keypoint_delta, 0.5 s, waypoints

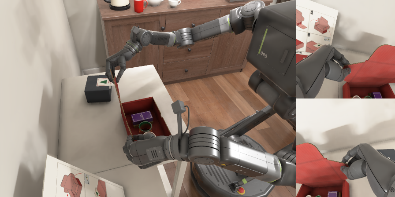R -131 492 642, 2 58 -82, -100 1 -2, 0, tips 16 39 123, 22 52 123, 1 51 125, -13 52 122, -28 52 109. L -47 493 354, -41 58 70, 86 -2 51, 0, tips 16 -38 123, 22 -49 125, 6 -50 125, -12 -51 121, -27 -49 109. Base. Camera 1444, 0 68 73, 100 0 0

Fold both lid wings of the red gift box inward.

R554501499446499500447499511t503530485i498488494m504486492r501496498l500500500 L544500529453499470459498462t504468484i497521489m499509495r500503499l500500500 B500500500
